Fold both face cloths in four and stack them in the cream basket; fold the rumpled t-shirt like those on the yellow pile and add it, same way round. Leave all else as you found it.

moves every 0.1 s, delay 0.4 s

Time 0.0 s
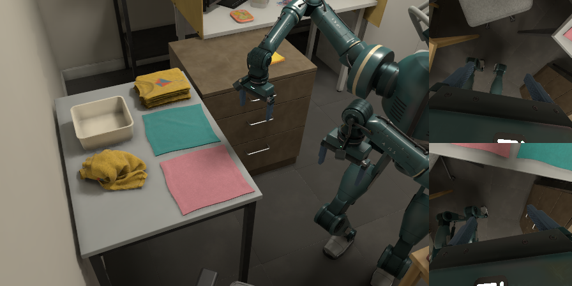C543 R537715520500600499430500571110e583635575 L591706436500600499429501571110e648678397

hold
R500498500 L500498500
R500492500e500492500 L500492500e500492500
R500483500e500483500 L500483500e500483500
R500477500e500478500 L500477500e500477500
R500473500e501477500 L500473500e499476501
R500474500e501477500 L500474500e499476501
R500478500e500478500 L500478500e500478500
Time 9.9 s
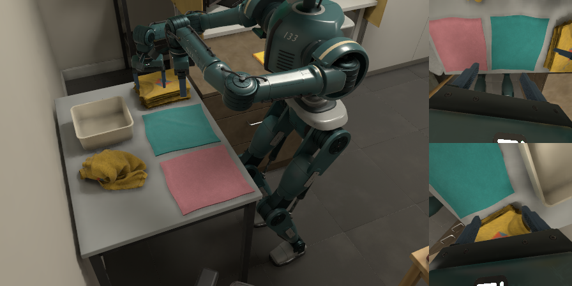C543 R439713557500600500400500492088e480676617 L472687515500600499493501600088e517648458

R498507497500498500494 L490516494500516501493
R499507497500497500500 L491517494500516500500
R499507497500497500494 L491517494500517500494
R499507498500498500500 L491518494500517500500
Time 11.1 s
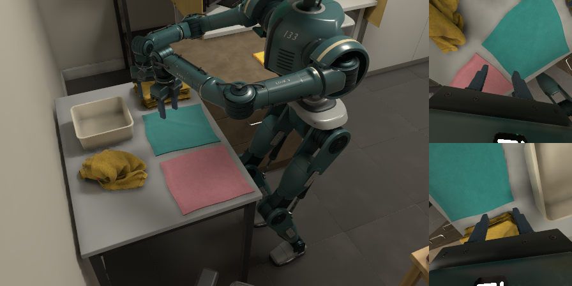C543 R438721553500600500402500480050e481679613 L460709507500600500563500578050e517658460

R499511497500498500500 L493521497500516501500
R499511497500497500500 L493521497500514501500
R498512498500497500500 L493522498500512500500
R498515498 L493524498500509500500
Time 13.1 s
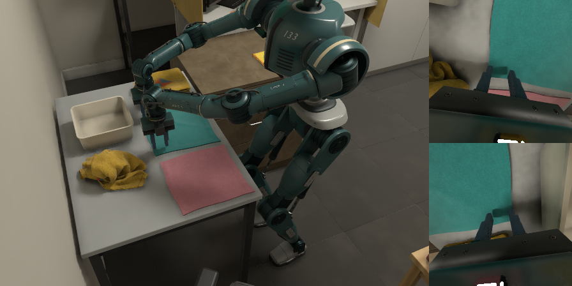C543 R435742549501600500405501469034e482685608 L451742503500600500595500532034e518672473

R500503500 L500503500
R500503500 L500504500
R500503500 L500504500
R500504500 L500503500
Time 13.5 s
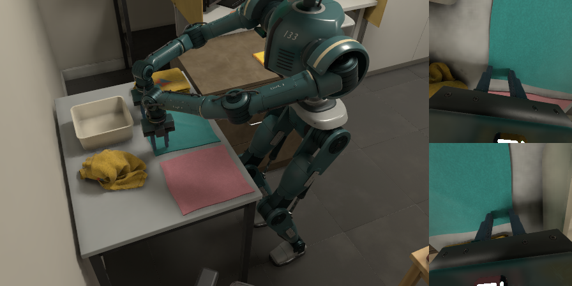C543 R435743549501600500405501469034e482686608 L451743503500600500595500532034e518673473

R500504500 L500503500
R500503500500500500496 L500504500500500500496
R500503500 L500504500
R500504500 L500504500
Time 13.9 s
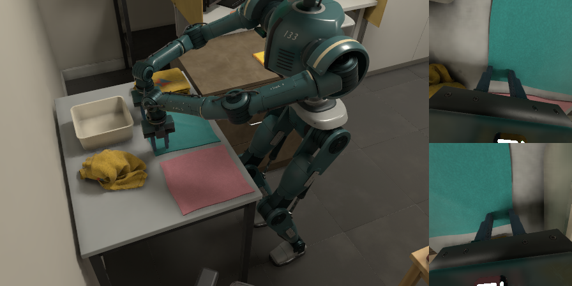C543 R435745549500600500405501469034e482686608 L451745503500600500595500532034e518673474

L500505500
R501503500500500500496 L500504500500500500496
hold
L500504500500500500497
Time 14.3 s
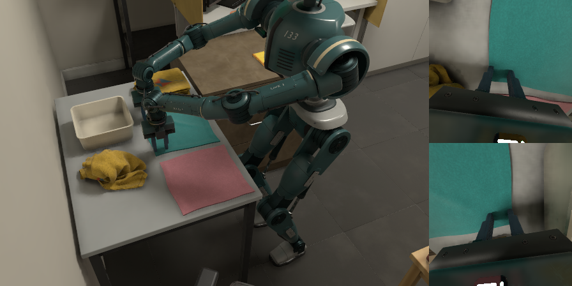C543 R435745549500600500405500469031e483686608 L451746503500600500595500532031e518674475

R501504500
L501503500
hold
hold
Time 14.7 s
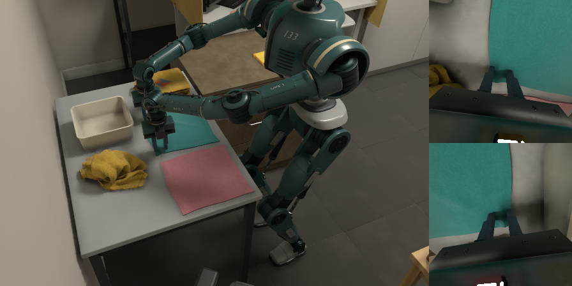C543 R435745549500600500405500469027e483686608 L451746503500600500595500532024e518674475

L500504499
L500504499501500499503
hold
hold
hold
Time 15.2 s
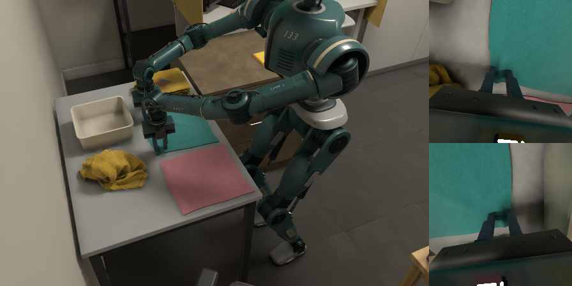C543 R435745549500600500405500469027e483686608 L451746503499600499595501532024e518674475

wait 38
R501504500500500499495 L501504500500500500495
hold
hold
hold
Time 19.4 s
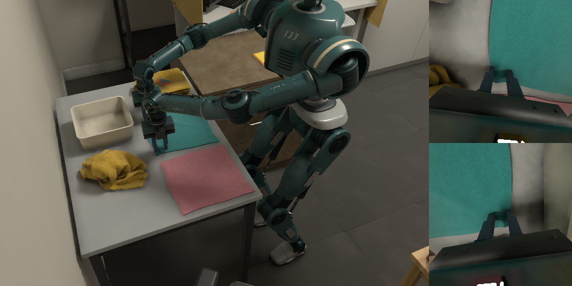C543 R435745549500600500405500469027e483686608 L451746503500600500595500532027e518674475

R500504501501500499495 L500504499500500499495
hold
hold
R501504500500500500500
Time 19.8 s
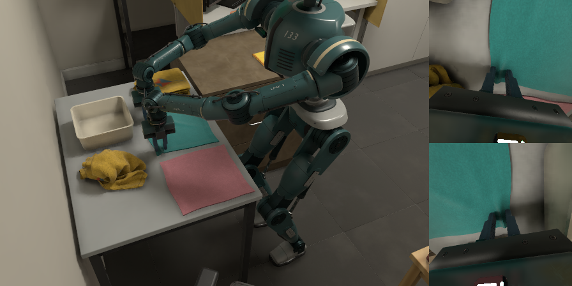C543 R435745549500600500405500469022e483686608 L451746503500600500595500531022e518674474

R501504500500500500496 L500503500500500500496
hold
R500503501 L500504499500500500497
R500504501
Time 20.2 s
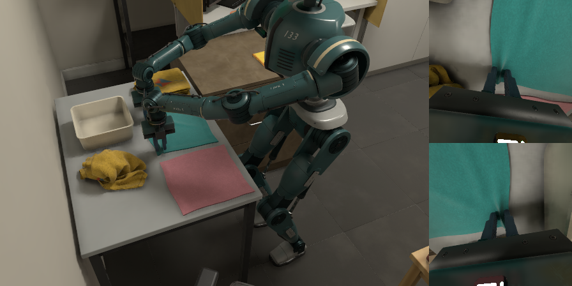C543 R435745549500600500405500469017e482686607 L451746503500600500595500531017e518674475

R500504501500500499496 L501504499500500500497
hold
hold
hold
